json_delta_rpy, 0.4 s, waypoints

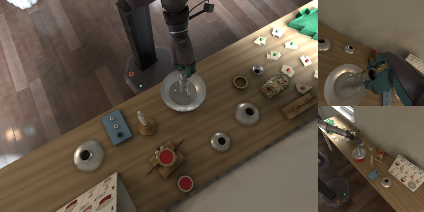R 559 -143 1158, 1 1 -100, 92 -40 0, 28, tips 15 25 124, 24 67 125, 6 69 125, -10 43 56, -22 41 51. Base. Camera 812 -409 1776, -30 15 -94, 60 80 -7

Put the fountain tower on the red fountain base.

{"arm": {"position": {"x": -0.1, "y": -0.1, "z": -18.1}, "rotation": {"roll": -0.7, "pitch": 0.0, "yaw": -0.5}, "grip": 0.13, "thumb": {"thumb_x": 0.8, "thumb_y": 20.3, "thumb_z": -6.0}, "index": {"index_x": -1.7, "index_y": -9.7, "index_z": -2.8}, "middle": {"middle_x": -0.1, "middle_y": -11.0, "middle_z": -4.0}, "ring": {"ring_x": -0.3, "ring_y": -0.6, "ring_z": 0.1}, "little": {"little_x": 0.5, "little_y": -0.2, "little_z": 0.3}}}
